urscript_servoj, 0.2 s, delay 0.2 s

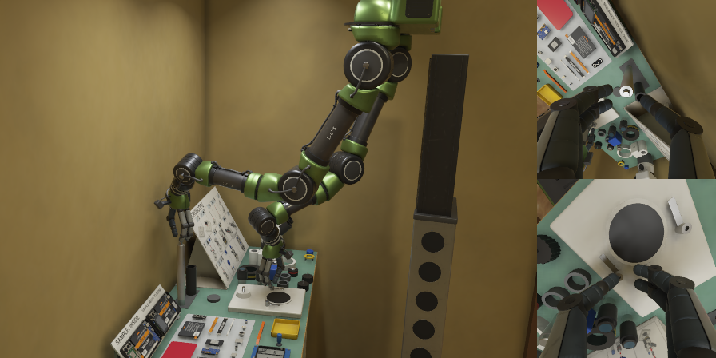R joints -43 17 52 -15 -102 -25, 391 37 839, 2 8 -100, 36 93 8, 20, tips 0 -19 145, 12 18 146, -12 18 146. L joints 1 22 77 20 -67 146, 652 203 1028, -4 2 -100, 87 -50 -5, 38, tips 0 28 146, 12 -27 147, -12 -27 147. Torso joints 832. Base. Camera -105 1579 1591, 31 -92 -23, -95 -32 3
servoj([-0.7466, 0.2932, 0.9118, -0.2543, -1.7727, -0.4349]) # right
rq_move(214) # right
set_thumb([0.000, -0.019, 0.145]) # right
set_index([0.012, 0.018, 0.146]) # right
set_middle([-0.012, 0.018, 0.146]) # right
servoj([0.0228, 0.3767, 1.3521, 0.3499, -1.1727, 2.5515]) # left
rq_move(178) # left
set_thumb([0.000, 0.028, 0.146]) # left
set_index([0.012, -0.027, 0.147]) # left
set_middle([-0.012, -0.027, 0.147]) # left
set_torso([0.832])
set_base([0.000, 0.000, 0.0000])

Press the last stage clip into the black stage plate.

servoj([-0.7365, 0.4177, 0.7073, -0.1990, -1.7905, -0.2805]) # right
servoj([0.0227, 0.3735, 1.3580, 0.3498, -1.1750, 2.5526]) # left
set_base([0.000, 0.000, -0.0001])
